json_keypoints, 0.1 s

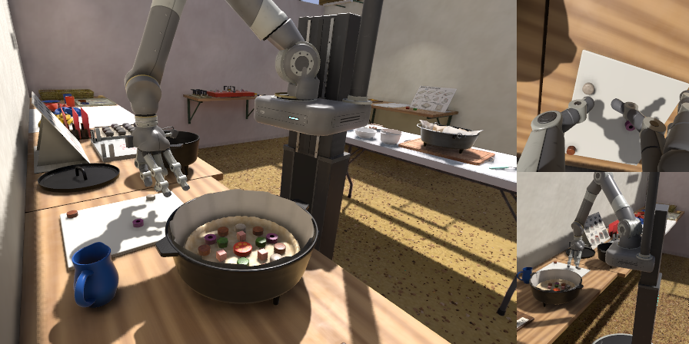R 461 -198 83, 0 2 -100, -10 100 2, 29, tips 0 -27 176, 30 125 157, 0 25 178, -30 125 157. Base. Camera 810 601 439, -66 -66 -35, -72 70 5
{"arm": {"points": [461.1, -200.7, 203.1, 463.2, -222.2, 82.5, 458.5, -173.6, 83.7], "thumb": [0.0, -27.3, 175.9], "index": [30.3, 124.6, 156.9], "middle": [0.0, 24.8, 178.1], "ring": [-30.3, 124.5, 156.9]}, "base": [0.0, 0.0, 0.000]}

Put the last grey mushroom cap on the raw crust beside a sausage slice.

{"arm": {"points": [457.5, -224.0, 191.3, 460.3, -246.5, 71.0, 454.9, -197.9, 71.7], "thumb": [0.0, -26.8, 175.8], "index": [30.3, 124.4, 157.3], "middle": [0.0, 24.2, 177.9], "ring": [-30.3, 124.7, 157.1]}}
